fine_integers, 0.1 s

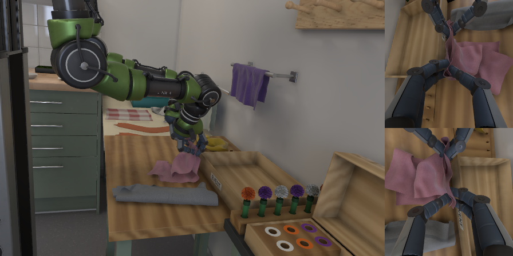R 458 -14 104, 36 41 -84, 92 0 39, 0, tips 0 -4 142, 12 7 145, -12 6 145. L 458 75 104, 32 -62 -72, -92 0 -40, 0, tips 0 5 142, 12 -8 145, -12 -8 145. Camera 199 -919 455, 25 93 -28, 97 -23 10
45804,-1382,10406,-20268,-22153,-8842,0,0,-424,14174,1152,655,14472,-1152,642,14495,45758,7510,10420,18067,-20836,10849,0,0,458,14174,1151,-762,14482,-1152,-819,14467

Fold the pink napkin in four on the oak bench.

46446,-1423,9468,-20272,-22074,-8574,0,0,493,13719,1152,-189,14074,-1151,-171,14156,46485,7547,9501,18113,-20732,10576,0,0,-413,13755,1151,120,14078,-1151,62,14083
